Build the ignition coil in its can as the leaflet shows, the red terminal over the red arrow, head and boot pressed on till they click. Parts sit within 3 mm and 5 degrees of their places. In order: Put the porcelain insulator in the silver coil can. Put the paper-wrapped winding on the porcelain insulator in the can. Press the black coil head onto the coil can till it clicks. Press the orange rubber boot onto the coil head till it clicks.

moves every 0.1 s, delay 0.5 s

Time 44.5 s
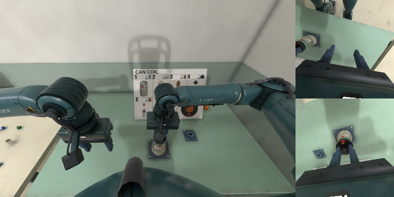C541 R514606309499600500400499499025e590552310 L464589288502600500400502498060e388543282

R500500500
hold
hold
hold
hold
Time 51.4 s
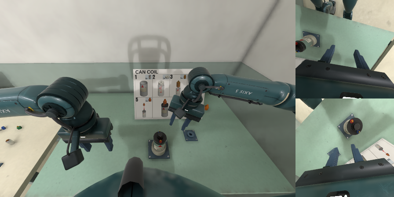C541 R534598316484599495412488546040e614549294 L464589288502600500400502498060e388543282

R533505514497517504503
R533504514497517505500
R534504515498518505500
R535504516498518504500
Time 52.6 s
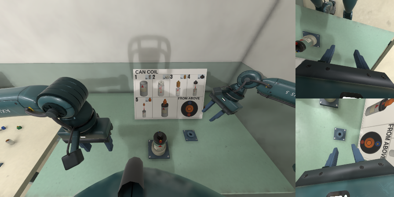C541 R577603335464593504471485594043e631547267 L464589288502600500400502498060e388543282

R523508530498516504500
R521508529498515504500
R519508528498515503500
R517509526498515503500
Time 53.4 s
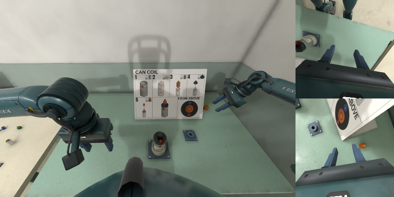C541 R599612358457589516519492598046e626551276 L464589288502600500400502498060e388543282

R501514519499511503500
R497513515499507501500
R492512511
R491511508
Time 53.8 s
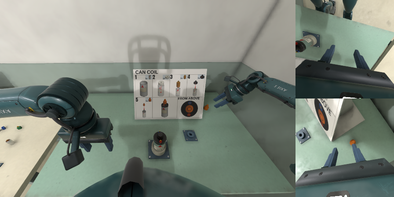C541 R604616369456587521538497592046e621554284 L464589288502600500400502498060e388543282

R492510506
hold
R498502501
hold
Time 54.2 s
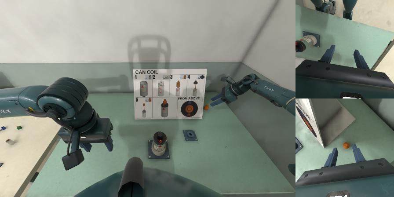C541 R603621375456586525548499588046e617557288 L464589288502600500400502498060e388543282

hold
R501504501
R501508501500500501497
R499512501
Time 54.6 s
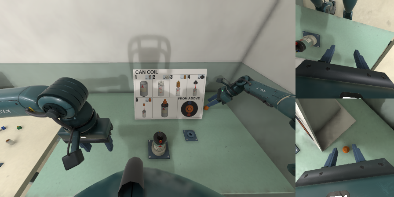C541 R601624377457587525548499588046e614559291 L464589288502600500400502498060e388543282

R499513500
R499514500
R500515500
R500513500
R499510501501500500497
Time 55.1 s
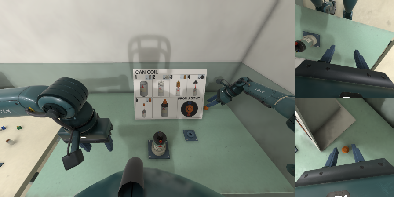C541 R601627377456586525548499588043e612560292 L464589288502600500400502498060e388543282

hold
hold
R500500500
hold
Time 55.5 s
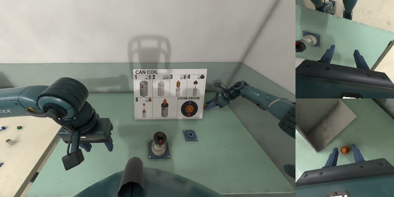C541 R600633377456586525548499588043e611563293 L464589288502600500400502498060e388543282

hold
hold
R500500499500500500497
R501500498
R502500498
R502500498
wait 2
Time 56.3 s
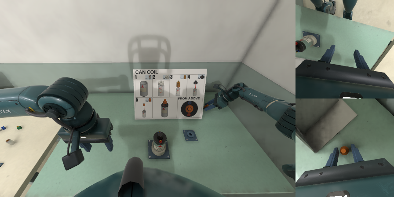C541 R600634377456586525548499588040e610564294 L464589288502600500400502498060e388543282

R500500501500500500497
R500500501500500500464
hold
R500500500
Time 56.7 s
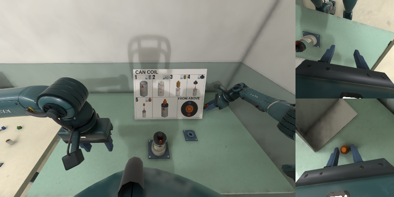C541 R601634377456586525548499588037e610564293 L464589288502600500400502498060e388543282

hold
hold
hold
R500493500
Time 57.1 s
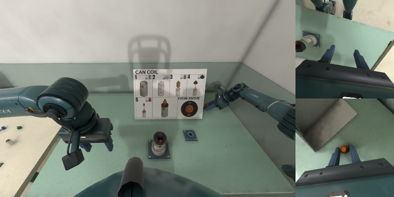C541 R601635377456586525548499588027e610564293 L464589288502600500400502498060e388543282

R500485500
R500479498
R500479494
R500479488
R499479482
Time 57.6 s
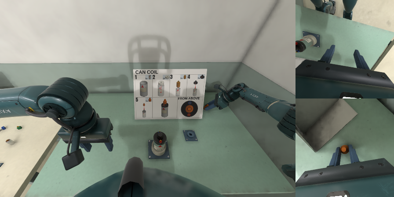C541 R601634377456586525548499588026e611564293 L464589288502600500400502498060e388543282

R499478477
R499478475
R498479473499498500500
R495480471499495500500
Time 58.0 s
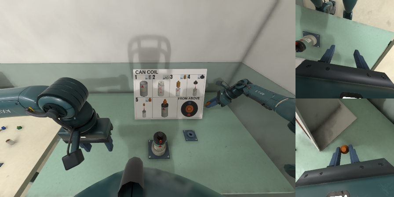C541 R601626375456586526548498588026e617559288 L464589288502600500400502498060e388543282

R489482470500491501500
R482483469500488501500
R475484470499487500500
R469485471500486500500
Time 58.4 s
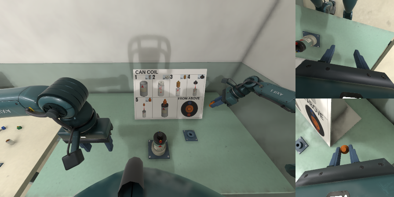C541 R601618367456586526548498588026e624554279 L464589288502600499400502498060e388543282

R463487473500485501500
R461488475499484501500
R459489477499484500500e499496505
R459489477500484500500
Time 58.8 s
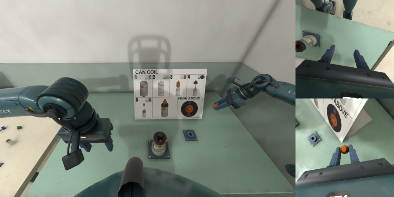C541 R596610354453586521538498593026e629550270 L464589288502600499400502498060e388543282

R459490475500483500500
R460491475499483500500
R459491477499483501500
R458490479500483501500
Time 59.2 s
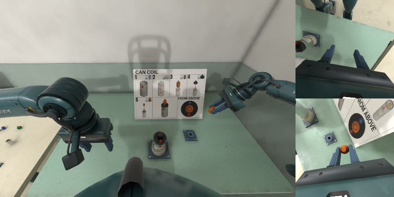C541 R580604341450586508514499599026e631547267 L464589288502600500400502498060e388543282

R459490479500483501500
R462490479500483500500
R465491480500483500500
R465492481500483500500
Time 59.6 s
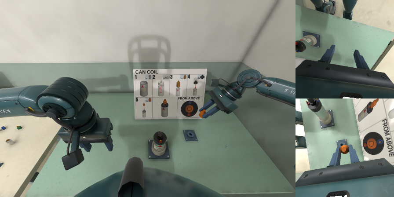C541 R562599331450586496490499600026e629547271 L464589288502600500400502498060e388543282

R465494482499483500500e482501527
R465495484499484500500
R466496485500485500500
R468497485500485501500
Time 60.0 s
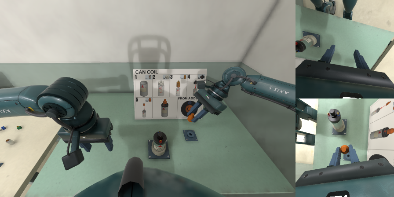C541 R545595322452586484465499594026e624549280 L464589288502600500400502498060e388543282

R471499486500485501500
R474502488500487501500
R477505490500488500500
R482507492500489500500
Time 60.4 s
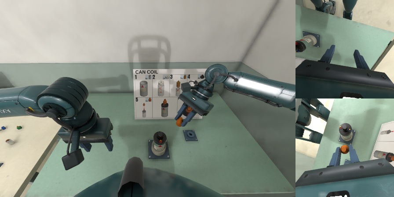C541 R532593316457586473446499584026e618550289 L464589288502600500400502498060e388543282

R489510495500492500500
R495512498
R499508500
R500503500
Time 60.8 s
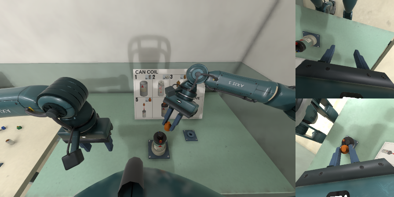C541 R519592310463586465430499571026e608552299 L464589288502600500400502498060e388543282

hold
hold
hold
R500501501
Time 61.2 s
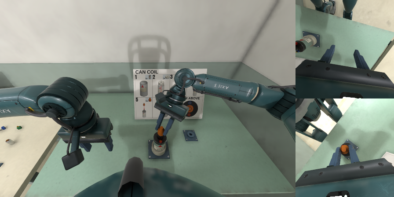C541 R514596307468586461422499562026e602554303 L464589288502600500400502498060e388543282

hold
R500502501
R500502501
R500503501
R499504500
R499504500
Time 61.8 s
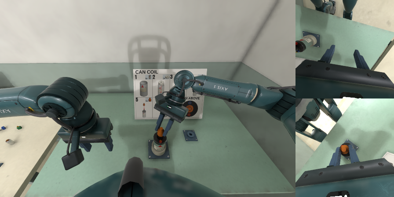C541 R514597308467586461422499563026e602555303 L464589288502600500400502498060e388543282

R500503500
R500503500
R500504500
R499504500
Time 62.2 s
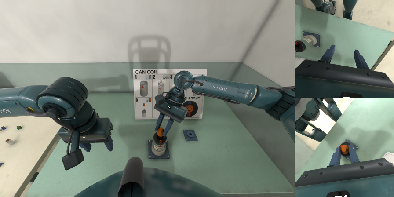C541 R514599308467586461422499563026e602555303 L464589288502600500400502498060e388543282

R500500500
hold
hold
hold
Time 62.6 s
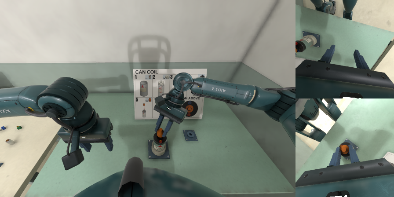C541 R514600308467586461422499563026e602556303 L464589288502600500400502498060e388543282

hold
hold
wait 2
R500500499
hold
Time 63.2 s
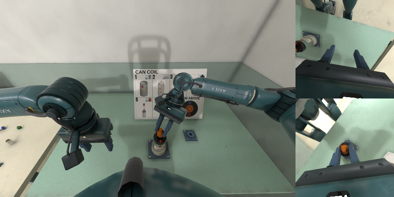C541 R514600308467586461422499563026e602556303 L464589288502600500400502498060e388543282

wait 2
R500501500
R500502499
R500503499
R500504499
R500505499
R500504500
R500503500
hold
R500502500
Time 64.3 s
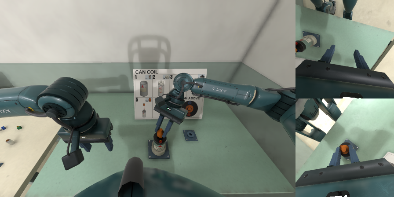C541 R514600308467586461422499563026e602556303 L464589288502600500400502498060e388543282

R500502500
R500503500
R500503499
R500503499
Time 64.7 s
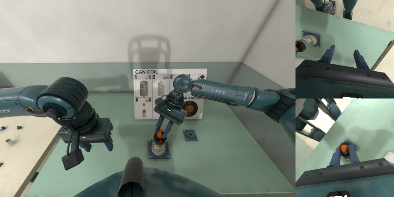C541 R514602308467586461422499563026e602557302 L464589288502600500400502498060e388543282

R500502500
R500502500
R500503500
R500503499
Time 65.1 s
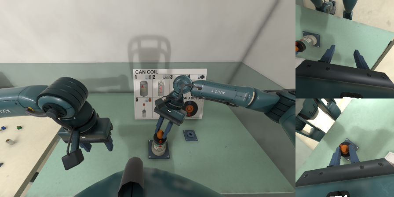C541 R514603308467586461422499563026e602557302 L464589288502600500400502498060e388543282

R500503499
hold
hold
R500502499
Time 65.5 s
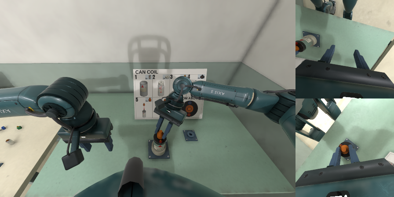C541 R514603308467586461422499563026e602557302 L464589288502600500400502498060e388543282

R500501499
R500500499
R500499500
hold
R500498500
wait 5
R500500500
hold
hold
hold
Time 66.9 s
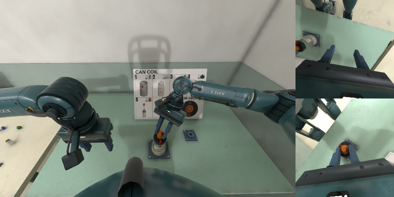C541 R514603308467586461422499563026e602557302 L464589288502600500400502498060e388543282

R500500500500500500520
hold
hold
hold
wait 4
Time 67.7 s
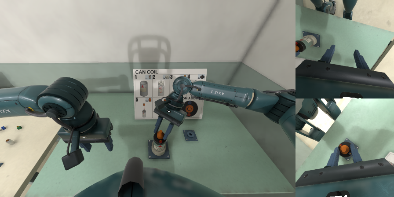C541 R514603308467586461422499563045e602557302 L464589288502600500400502498060e388543282

R501491501500500500503
R503482502500500500506
R505475504
R509472504499500500503
R517471507
R525474508500500500503
R531477509
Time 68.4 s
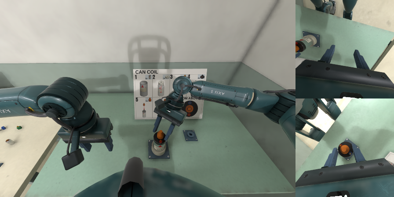C541 R514602308467586461422499563048e602557302 L464589288502600500400502498060e388543282

R533480508
R532483508
R529486508
R524489507
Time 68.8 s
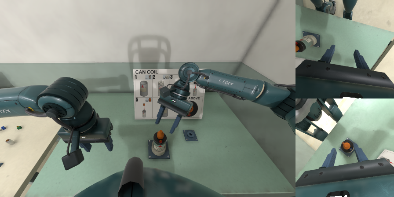C541 R520589311467586461422499563058e606551300 L464589288502600500400502498060e388543282

R518491505500499499503
R509495503
R503498501500500500500
hold
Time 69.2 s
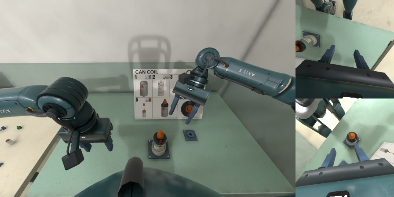C541 R533581314467586461422499563058e613548294 L464589288502600500400502498060e388543282

hold
hold
hold
hold
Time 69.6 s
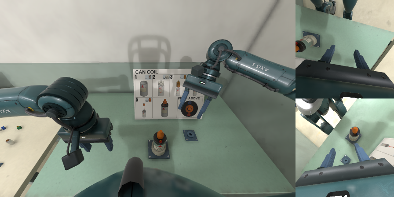C541 R539578316468586461422499562061e615546293 L464589288502600500400502498060e388543282

hold
hold
hold
hold
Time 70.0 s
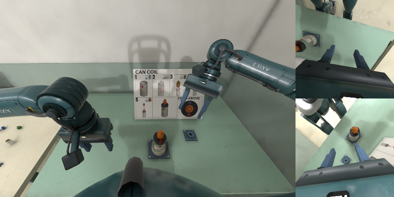C541 R540578316467586461422499562061e615546292 L464589288502600500400502498060e388543282

hold
hold
hold
hold
